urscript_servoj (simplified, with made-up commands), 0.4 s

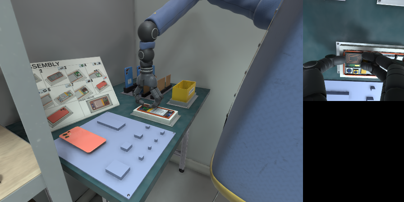R joints 117 26 -128 124 -57 7 -12, 605 -102 29, -1 0 -100, -97 -24 1, 40, tips 0 -32 158, 15 30 160, -15 30 160. Torso joints 696. Camera 96 413 366, 63 -67 -39, -73 -68 1
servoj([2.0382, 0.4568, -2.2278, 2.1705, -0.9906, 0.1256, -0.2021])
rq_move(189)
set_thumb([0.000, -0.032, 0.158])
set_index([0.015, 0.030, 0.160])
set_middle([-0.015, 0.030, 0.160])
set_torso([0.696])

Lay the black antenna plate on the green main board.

servoj([2.0382, 0.4576, -2.2282, 2.1711, -0.9907, 0.1251, -0.2024])
rq_move(179)
set_thumb([0.000, -0.034, 0.158])
set_index([0.015, 0.033, 0.160])
set_middle([-0.015, 0.033, 0.160])
